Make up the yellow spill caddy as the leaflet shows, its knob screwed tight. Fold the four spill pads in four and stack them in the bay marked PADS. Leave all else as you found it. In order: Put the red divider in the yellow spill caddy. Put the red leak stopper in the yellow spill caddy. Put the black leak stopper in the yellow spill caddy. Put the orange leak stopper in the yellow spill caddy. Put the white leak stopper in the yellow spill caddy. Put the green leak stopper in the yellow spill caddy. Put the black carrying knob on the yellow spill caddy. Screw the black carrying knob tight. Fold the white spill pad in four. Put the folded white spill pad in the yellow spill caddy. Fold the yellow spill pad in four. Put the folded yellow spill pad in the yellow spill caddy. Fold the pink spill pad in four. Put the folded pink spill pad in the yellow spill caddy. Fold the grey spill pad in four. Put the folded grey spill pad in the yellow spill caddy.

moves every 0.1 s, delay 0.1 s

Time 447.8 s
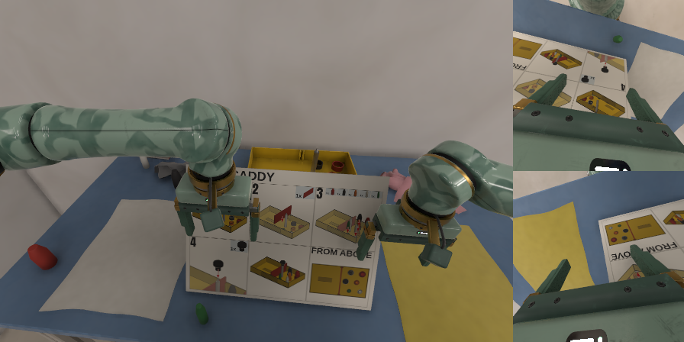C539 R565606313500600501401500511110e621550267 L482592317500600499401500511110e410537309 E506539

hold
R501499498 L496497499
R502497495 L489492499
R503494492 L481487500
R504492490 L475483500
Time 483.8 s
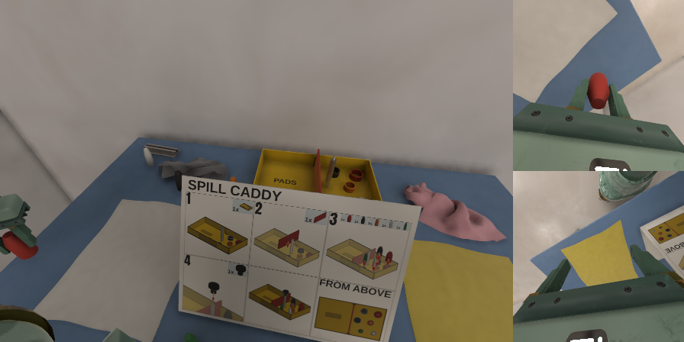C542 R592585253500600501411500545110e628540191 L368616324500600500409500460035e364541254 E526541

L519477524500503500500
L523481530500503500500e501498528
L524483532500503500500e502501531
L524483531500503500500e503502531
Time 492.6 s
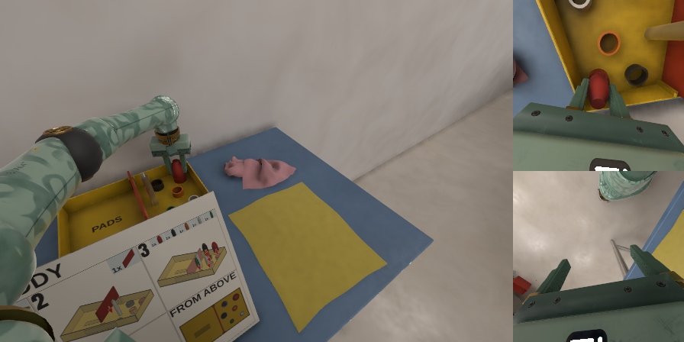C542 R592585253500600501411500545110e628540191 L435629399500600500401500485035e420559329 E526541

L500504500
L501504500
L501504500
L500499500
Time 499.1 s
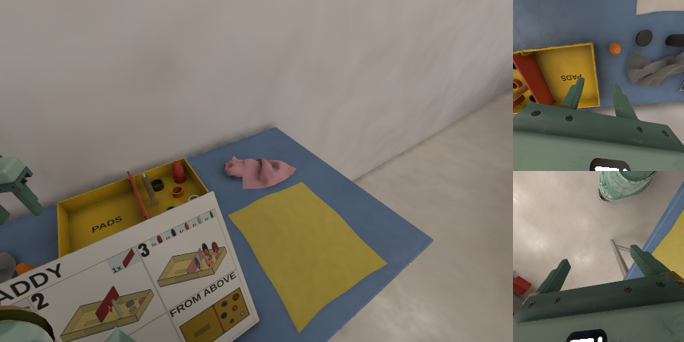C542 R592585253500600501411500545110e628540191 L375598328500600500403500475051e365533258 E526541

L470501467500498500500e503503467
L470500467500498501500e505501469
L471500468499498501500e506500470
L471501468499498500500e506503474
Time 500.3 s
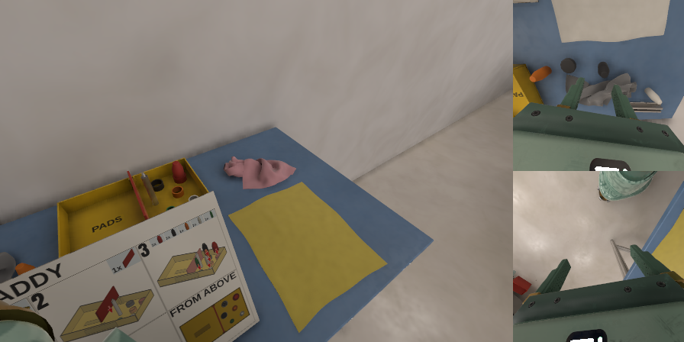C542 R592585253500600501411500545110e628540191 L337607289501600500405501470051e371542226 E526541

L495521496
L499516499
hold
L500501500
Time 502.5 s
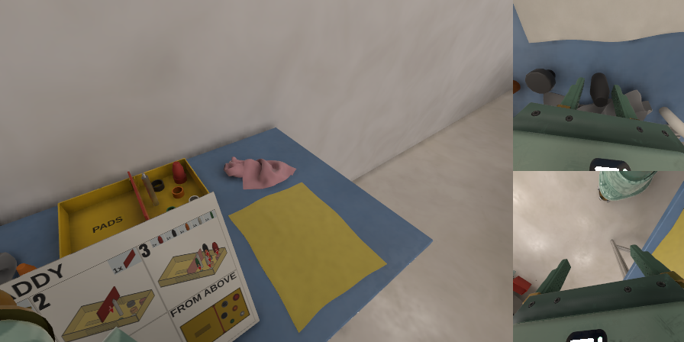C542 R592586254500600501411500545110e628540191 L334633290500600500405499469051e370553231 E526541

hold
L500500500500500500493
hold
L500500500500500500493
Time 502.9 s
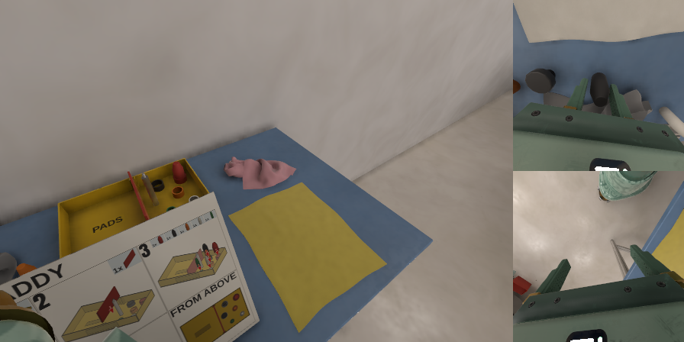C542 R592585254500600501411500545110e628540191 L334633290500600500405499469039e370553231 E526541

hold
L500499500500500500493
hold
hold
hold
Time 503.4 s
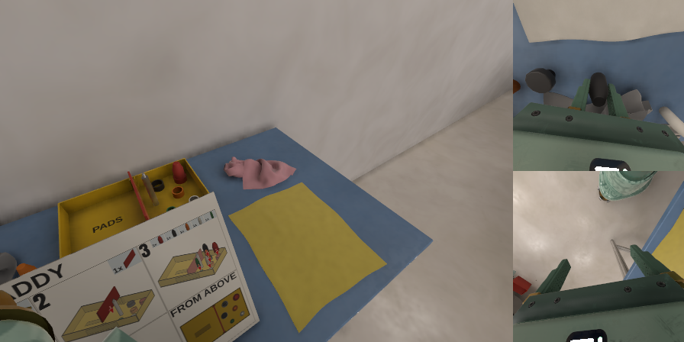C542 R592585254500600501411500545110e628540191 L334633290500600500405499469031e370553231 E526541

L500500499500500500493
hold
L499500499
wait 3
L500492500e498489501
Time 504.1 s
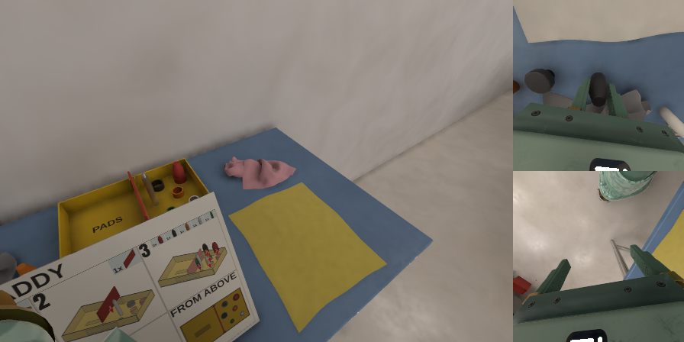C542 R592585254500600501411500545110e628540191 L334633290500600500405499469031e370553231 E526541

L500482500e498478499
L501472500e499476497
L501465501
L501461501
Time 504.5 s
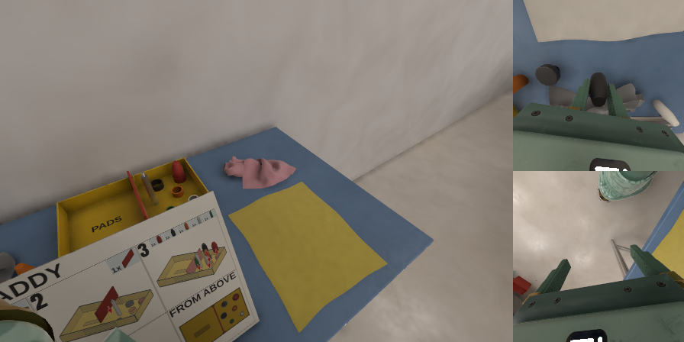C542 R592585253500600501411500545110e628540191 L334624289499600500405499469031e369545230 E526541

L502459503
L509462511
L518467519e499482506
L522472524e499484508
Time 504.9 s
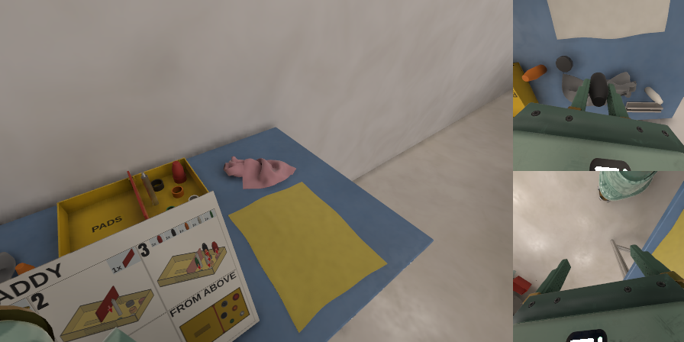C542 R592585253500600501411500545110e628540191 L337607292499600499405499469031e370534230 E526541

L523474526501501499500
L525478528501503499500
L526484530500505500500
L527491533500507500500e495495522
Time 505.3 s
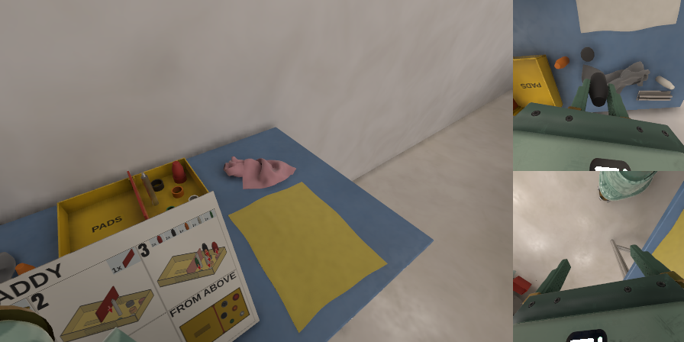C542 R592585253500600501411500545110e628540191 L346597302500600500404500471031e369526234 E526541

L527497535500509499500e494502524
L527500535500511499500e494504528
L527501535500511500500e495504529
L528500536501511500500e496504531
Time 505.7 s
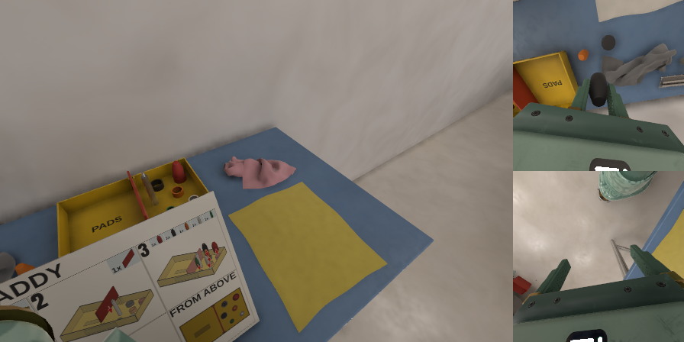C542 R592585253500600501411500545110e628540191 L360595318500600499401500486031e367525246 E526541

L528500535501511500500e497505532
L528500535500511500500e498508533
L528500535500511500500
L528500535500511500500
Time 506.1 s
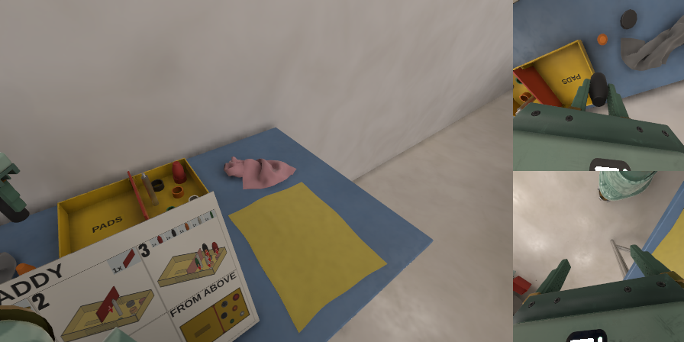C542 R592585253500600501411500545110e628540191 L373595334500600499400500503031e366528260 E526541

L528500535501511499500
L528500535501511499500
L528500534500510500500
L528500534500510500500
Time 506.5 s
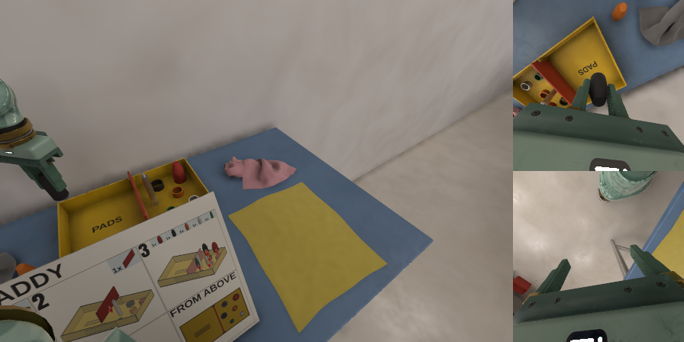C542 R592585253500600501411500545110e628540191 L385595349501600500402501520031e367532276 E526541

L528500535501511500500
L528500535501511500500
L528500535500511500500
L527500535500511500500
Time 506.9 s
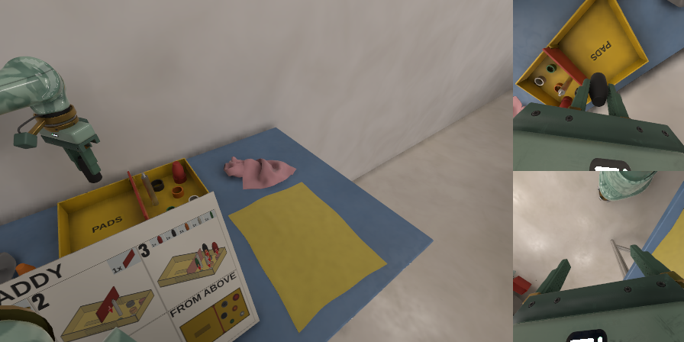C542 R592585253500600501411500545110e628540191 L398596364501600499406501535031e373538293 E526541

L527500535501511500500
L527501534501510501500
L526505532501509501500e528509532
L524514529501506500500
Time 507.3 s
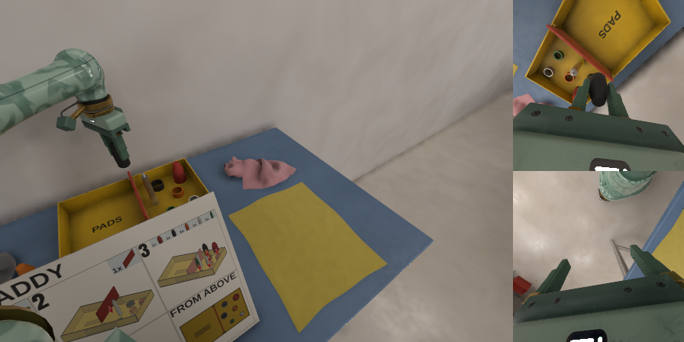C542 R592585253500600501411500545110e628540191 L410596379500600499413501550031e384546309 E526541

L520523526501503500500
L514531519
L509536512
L504537506
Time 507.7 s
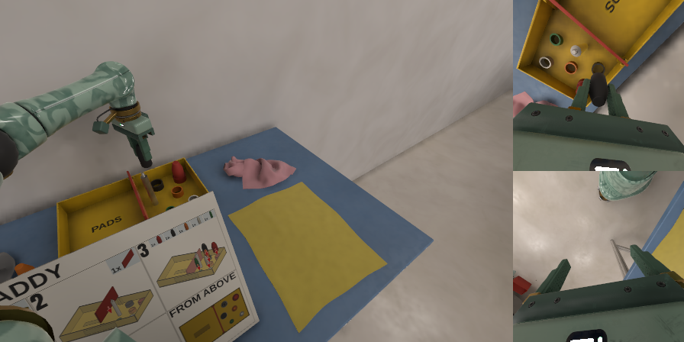C542 R592585253500600501411500545110e628540190 L418605388500600499416501554031e396550318 E526541

L500534502
L499528500
L499520499
L499511499
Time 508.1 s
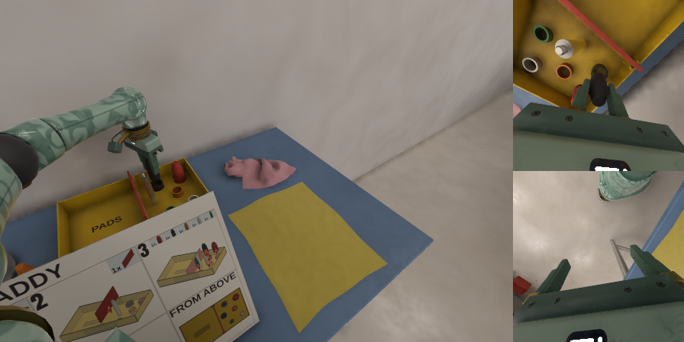C542 R592585253500600501411500545110e628540191 L419621390500600500416501554031e400556320 E526541

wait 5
L500499500
hold
L500499500
hold
L500499500
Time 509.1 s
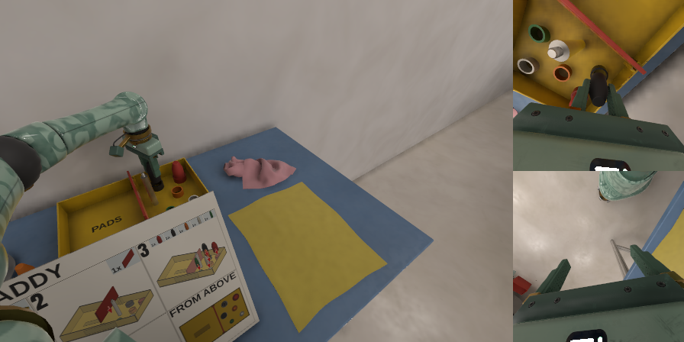C542 R592585253500600501411500545110e628540191 L419622390500600500415500553031e400557320 E526541

hold
L499501500
L499504500
L499505499
L499504499
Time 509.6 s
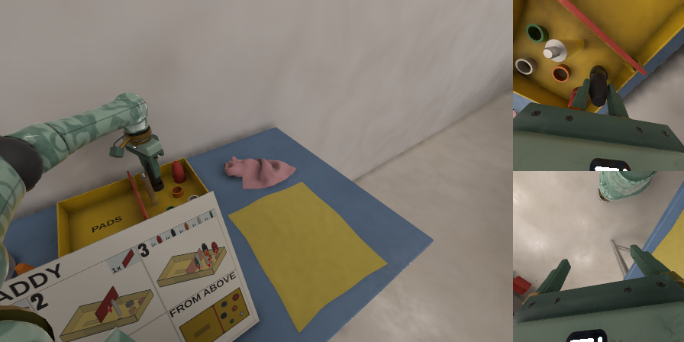C542 R592585253500600501411500545110e628540191 L419624390500600500415500553031e400557320 E526541

L499503500
L500504500
L500504500
L500504499
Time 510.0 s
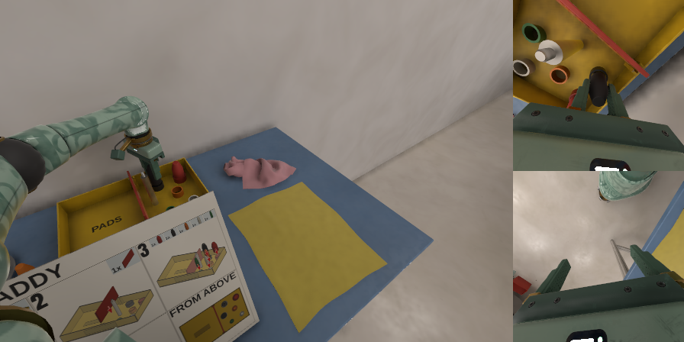C542 R592585253500600501411500545110e628540191 L419626390500600500416500553031e401558320 E526541

L500504499
L500504500
L500504500
L501504500
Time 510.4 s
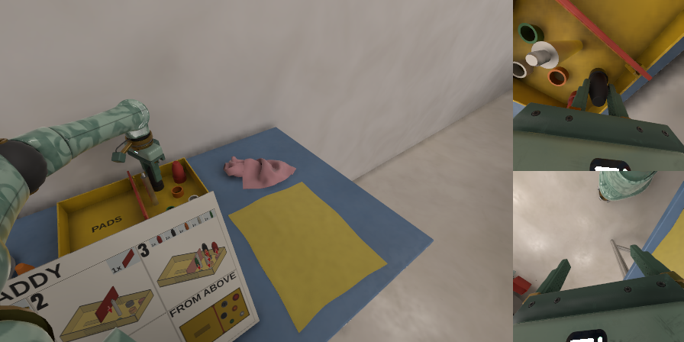C542 R592585253500600501411500545110e628540191 L419628390500600500415500553031e401559320 E526541

L500504500
L500504500
L500504500
L500504500
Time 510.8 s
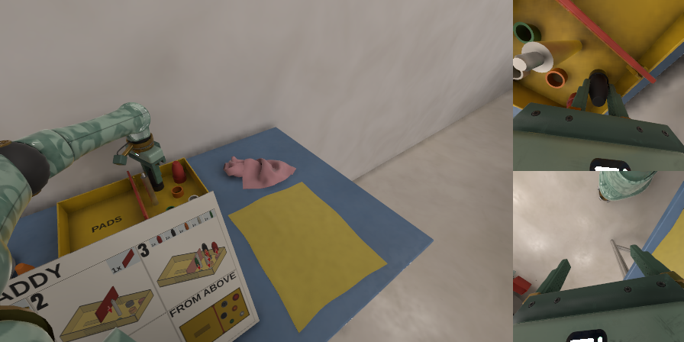C542 R592585253500600501411500545110e628540191 L419630390500600500415500553031e402560320 E526541

L501504500
L501504500
L500506500
L500500500
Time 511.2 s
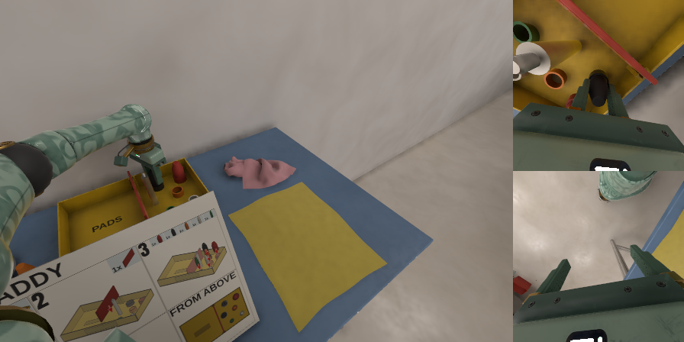C542 R592585253500600501411500545110e628540191 L418631390500600500415500553031e402560321 E526541

hold
hold
hold
hold
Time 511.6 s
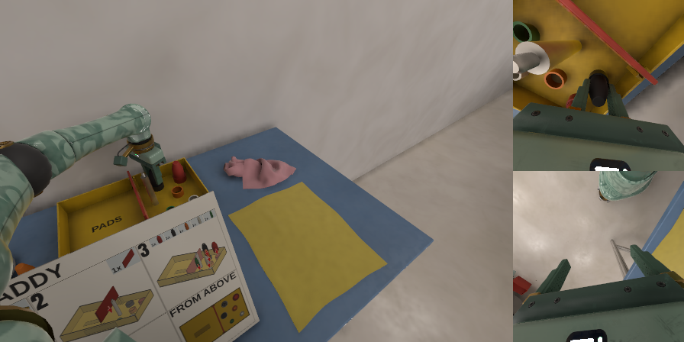C542 R592585253500600501411500545110e628540191 L419630390500600500415500553031e402560321 E526541

hold
L501500500500500500515
hold
hold
hold
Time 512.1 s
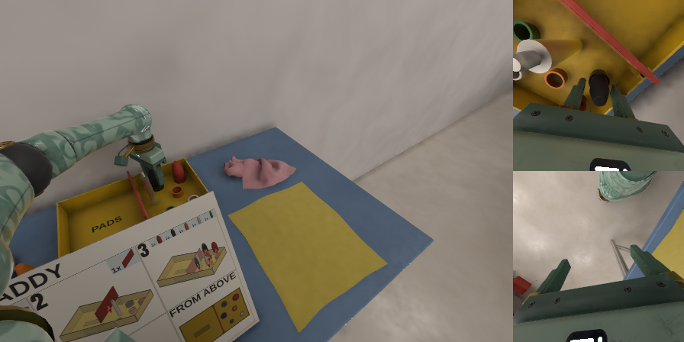C542 R592585253500600501411500545110e628540191 L419631390500600500415500553046e402560320 E526541

L499497499
L499489500
L500480500
L501472500
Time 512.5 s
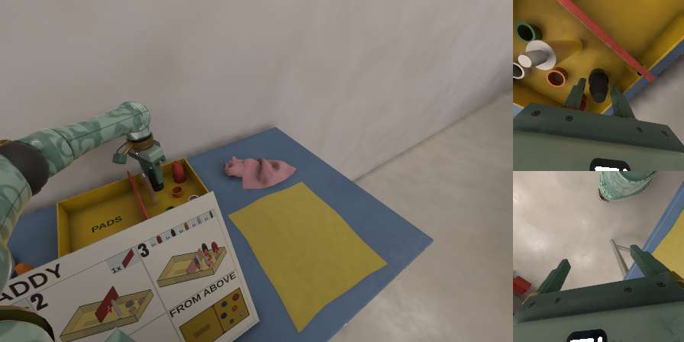C542 R592585253500600501411500545110e628540191 L419627390500600500415500553046e402560320 E526541

L500466499
L500461499
L498461496
L494464488
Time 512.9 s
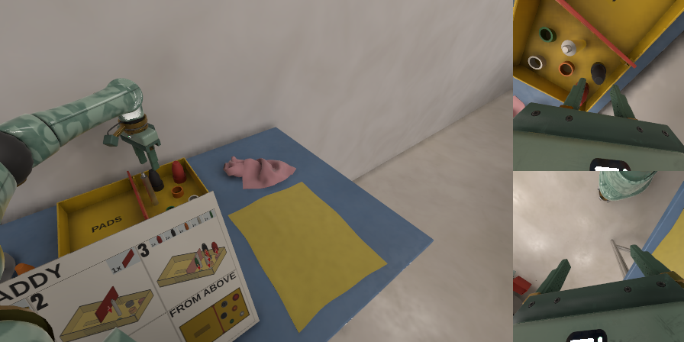C542 R592585253500600501411500545110e628540191 L419612389500600500416500554046e398554320 E526541

L490468479
L487472473
L484478469499499499500
L482487466499497499500
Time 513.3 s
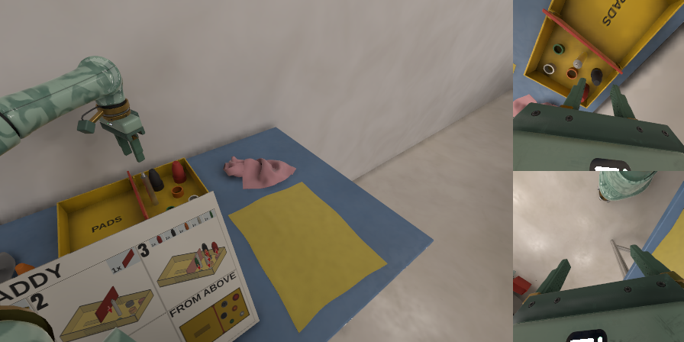C542 R592585253500600501411500545110e628540191 L414599380500600501416500554046e389548313 E526541

L480495464499495500500
L478499463499494500500
L478501463500493500500
L478502462500493500500
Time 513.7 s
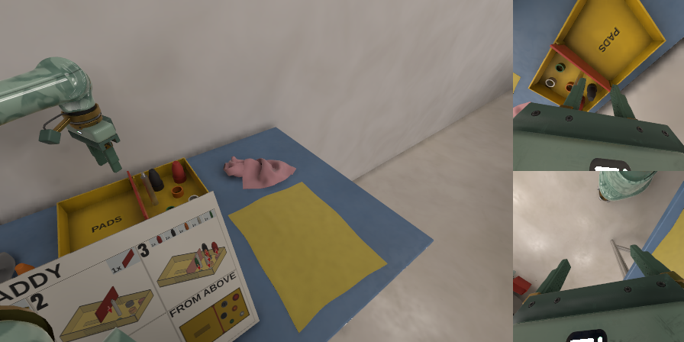C542 R592585253500600501411500545110e628540191 L405597365500600500412500547046e377542300 E526541

L478502462499494500500
L478502462499494499500e486485463
L477502462499493499500
L477502462499493500500
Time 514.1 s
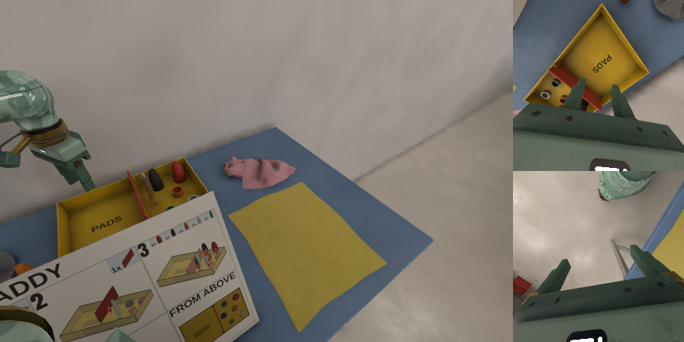C542 R592585253500600501411500545110e628539191 L395598349500600500407500538046e369534283 E526541

L477502462499494500500
L478502463500494500500e495488461
L478502463500494500500e497491461
L478503462499494500500e499492462
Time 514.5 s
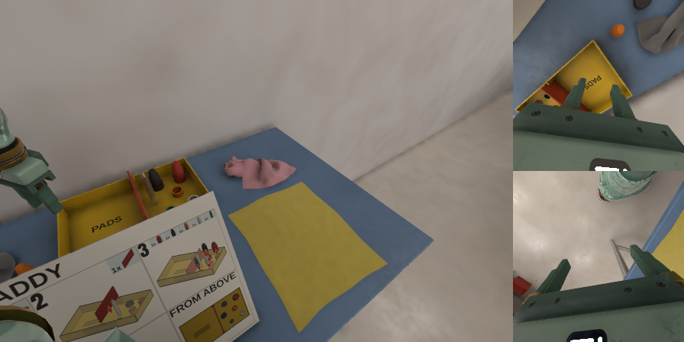C542 R592585253500600501411500545110e628540191 L385599333500600500404500528046e366528266 E526541

L478506464499494500500
L479513468
L481520474
L486524481500499500500e500509486
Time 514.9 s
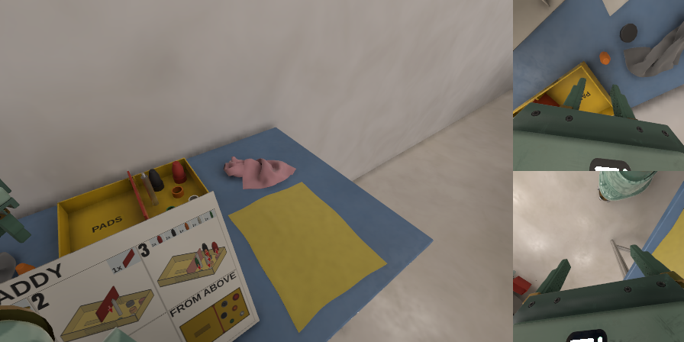C542 R592585253500600501411500545110e628540191 L375604318500600500402500522046e366525251 E526541

L491525488e499511493
L496522495e499508501
L499516498e499506504
L500507500
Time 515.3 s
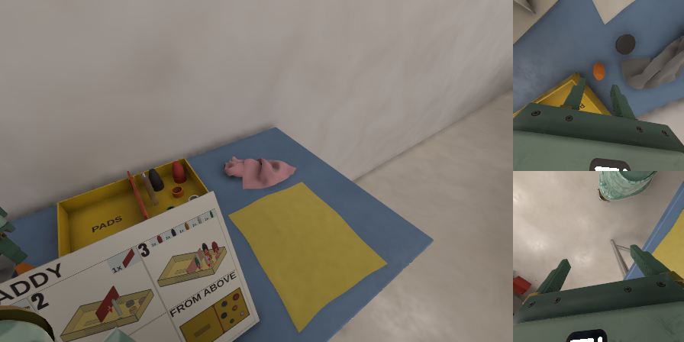C542 R592585253500600501411500545110e628539191 L372614314500600500402500521046e366529247 E526541

L500501500500500500500
hold
hold
L499504499
L499508499
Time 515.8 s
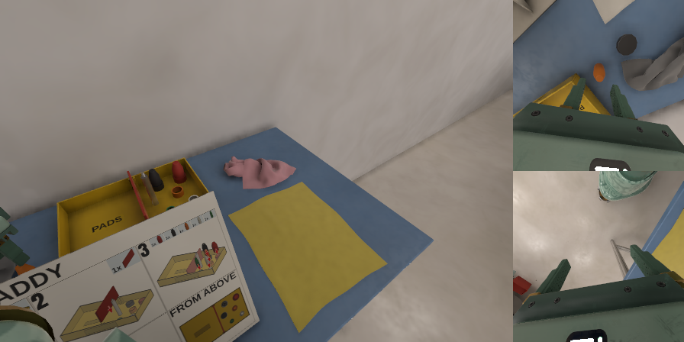C542 R592585253500600501411500545110e628540191 L372615314500600500402500521046e366530248 E526541

L499513499
L500517498
L500520499
L500521499e498509506
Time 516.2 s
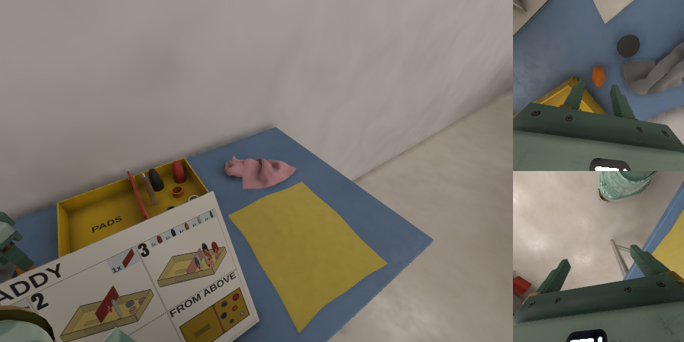C542 R592585253500600501411500545110e628540191 L372621313500600500402500521046e365531249 E526541

L500520500e499510507
L500518500e499508506
L500514499
L500510500
